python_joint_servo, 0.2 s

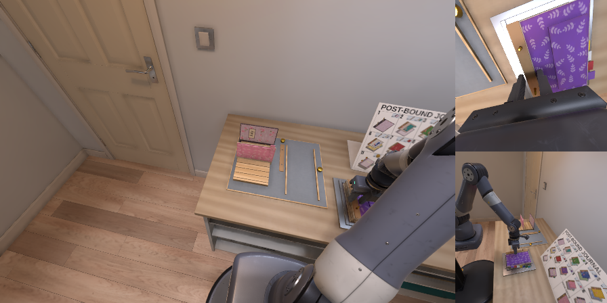R joints 31 43 94 0 42 -32, 434 -226 65, 2 0 -100, 0 -100 0, 27. Torso joints 511. Base. Camera 16 170 731, 62 14 -77, 22 -97 0
arm.servo_j([0.548, 0.743, 1.643, 0.008, 0.739, -0.558])
arm.gripper.move(0.027)
torso.move(0.511)
base.move(0.000, 0.000, 0.000)

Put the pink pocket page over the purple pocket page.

arm.servo_j([0.538, 0.652, 1.629, 0.024, 0.845, -0.592])
arm.gripper.move(0.015)
